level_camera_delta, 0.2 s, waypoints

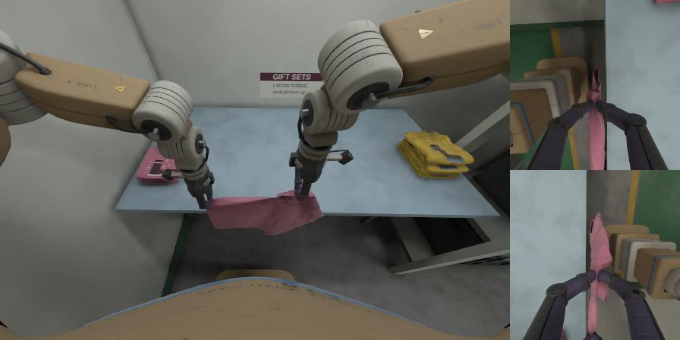R 116 389 240, 0 100 1, -2 1 -100, 0, tips 0 -6 146, 0 10 147. L -139 463 246, 1 100 0, 2 0 100, 0, tips 0 8 146, 0 -8 147. Base. Head 0 52. Camera 621, 0 79 62, 100 0 0

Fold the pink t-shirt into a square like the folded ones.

R502502506499500500500t500526483i500463476 L502502506499500500500t500474484i500537474 B528498500
